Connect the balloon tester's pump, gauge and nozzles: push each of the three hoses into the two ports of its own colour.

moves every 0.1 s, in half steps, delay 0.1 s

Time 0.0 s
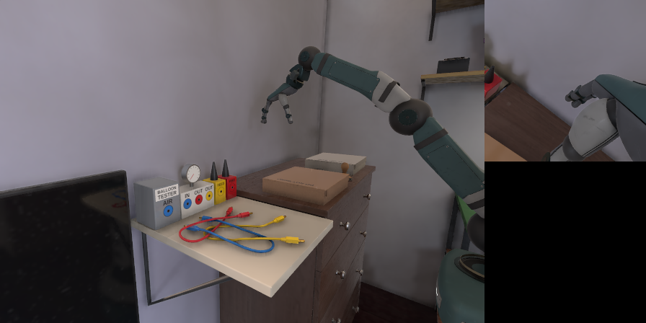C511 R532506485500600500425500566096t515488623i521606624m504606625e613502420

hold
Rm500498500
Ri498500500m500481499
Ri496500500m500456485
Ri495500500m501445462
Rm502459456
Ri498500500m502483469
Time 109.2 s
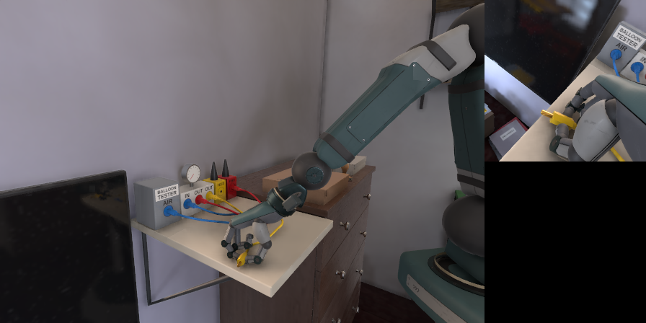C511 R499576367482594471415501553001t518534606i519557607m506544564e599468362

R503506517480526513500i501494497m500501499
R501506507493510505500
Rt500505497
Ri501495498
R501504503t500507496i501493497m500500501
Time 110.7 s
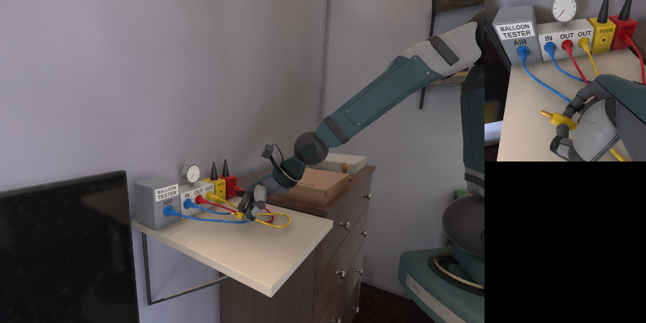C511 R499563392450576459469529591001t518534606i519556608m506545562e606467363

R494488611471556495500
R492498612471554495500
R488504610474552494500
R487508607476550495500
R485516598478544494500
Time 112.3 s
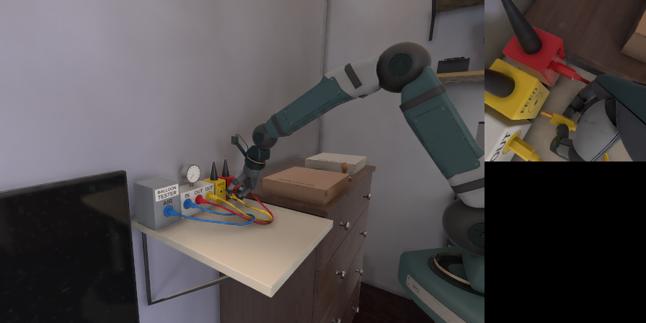C511 R489568442430568479540562567001t518534606i519556608m506545562e581477384

hold
hold
R498498499
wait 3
R502500501493502492500
R500500504486504484500
R498500508479508474500
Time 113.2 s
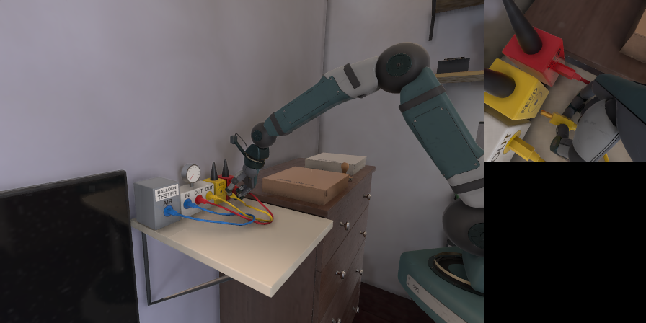C511 R489567442432570477543563565001t518534606i519556608m506545562e580477384

R496498509477508471500
R494498508480506477500
R495500506489504486500
hold
R499500502
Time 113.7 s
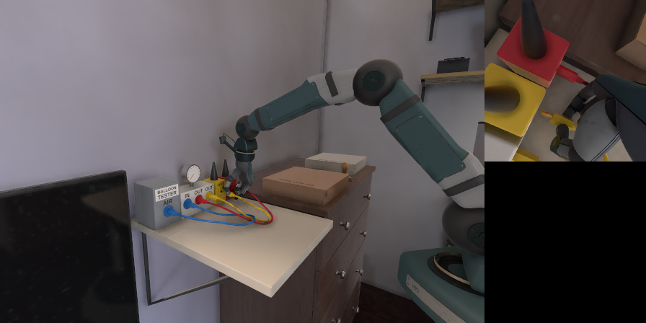C511 R489568443444577470558562552001t518534606i519556608m506545562e572484390

R499500502500500500500
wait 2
R496498503
R493498505500498500500
R489498508
R491500509
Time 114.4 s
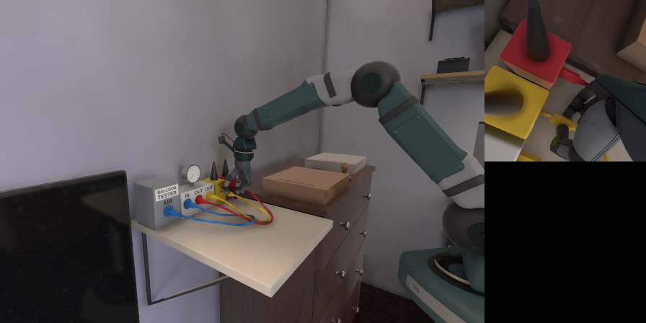C511 R488567444444577469558562553001t518534606i519556608m506545562e571485391

hold
R496500503
hold
hold
R496500503501504503500
R494498504504512506500
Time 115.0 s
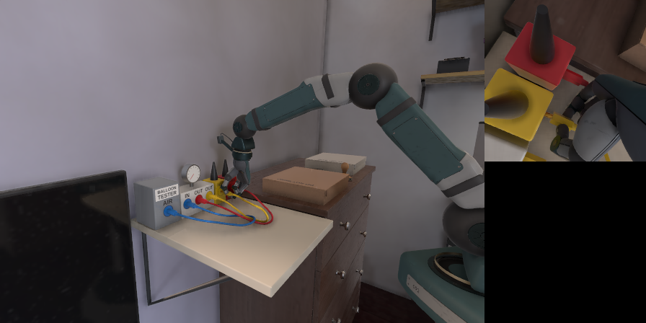C511 R487567445444577470558562552001t518534606i519556608m506545562e570485392

R494498504504516511500
R494500504504518511500
R492500503504518511500
R492498503504516511500
R496498503503510508500
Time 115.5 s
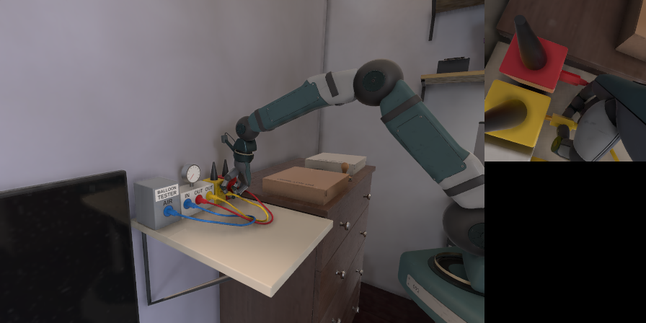C511 R486567446435574480560565546001t516534606i519556608m506545562e572484390

hold
hold
hold
R494496504502506505500
R489496508505510509500
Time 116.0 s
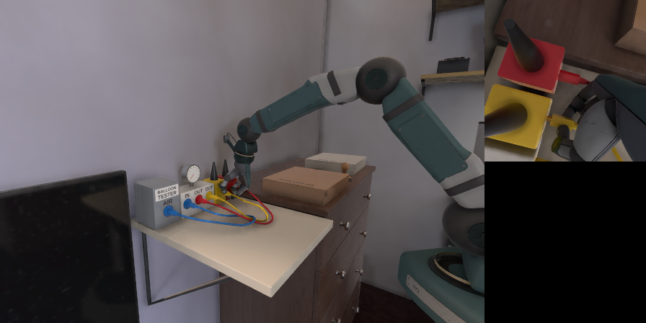C511 R485567446432572483560567544001t516534606i519556608m506545562e573483389

R486496511504510511500
R483496512503506508500
hold
hold
hold
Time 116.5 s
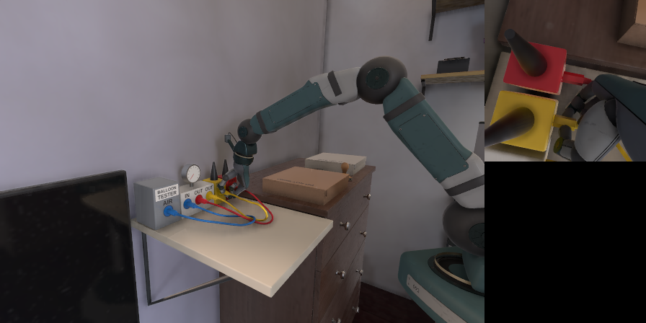C511 R483567448427568489559569542000t514535606i519556608m506545562e573483389

R499496502
R504498497
R504498497
hold
hold
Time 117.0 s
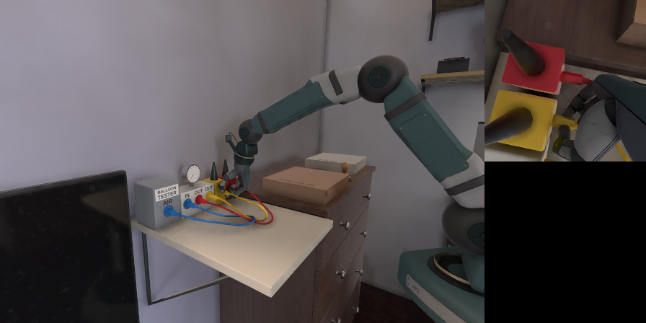C511 R483567447427568489558569542001t515535606i519556608m506545562e574482389

Rt503509496i502490495
Rt499500500i500499500
Rt500498500i500502500
Rt499496500i499503499
Rt500493500i499507499m500499503
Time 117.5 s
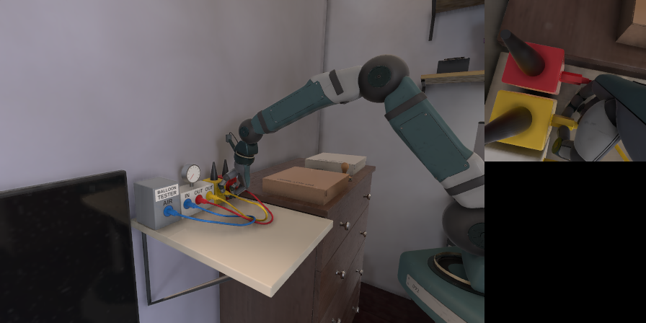C511 R484567447427568489558569542004t515533606i519559609m506545562e574482388

Rt501494500i498507498m500498507
Rt502499500i498507499m500498507
Ri498504499m500500506
Rm500501505
R501502498t501501500m500501505
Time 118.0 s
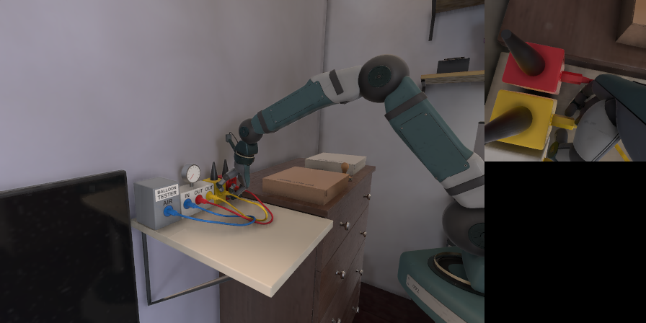C511 R484567447427568489558569542011t517529606i517566607m506543570e574482388

R502502496
R505502494i499500500m500501504
R512502490m500501505
R520500483i499499501
R523490480m499500503
